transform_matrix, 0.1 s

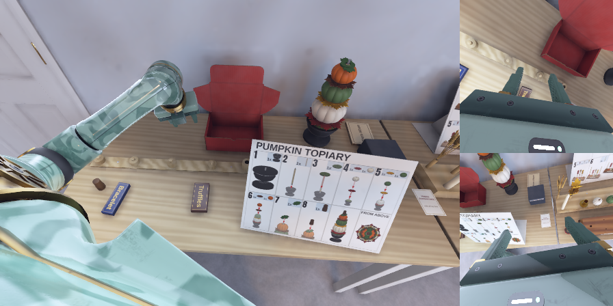R 598 -346 1209, 53 36 -76, 57 -82 0, 110. L 451 436 1027, 37 21 -90, 68 -72 12, 52. Base. Head 33 50. Camera 100 42 1476, 54 35 -77, 54 -84 0
right matrix: 0.628 0.568 0.533 0.598 0.436 -0.823 0.364 -0.346 0.645 0.004 -0.764 1.209; gripper: 0.110
left matrix: 0.625 0.684 0.375 0.451 0.661 -0.720 0.212 0.436 0.415 0.115 -0.903 1.027; gripper: 0.052
base: 0.000 0.000 0.000
head: 0.575 0.871

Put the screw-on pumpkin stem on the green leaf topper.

right matrix: 0.628 0.567 0.533 0.598 0.436 -0.824 0.363 -0.346 0.645 0.004 -0.764 1.209
left matrix: 0.595 0.738 0.318 0.416 0.719 -0.666 0.199 0.467 0.358 0.110 -0.927 1.007
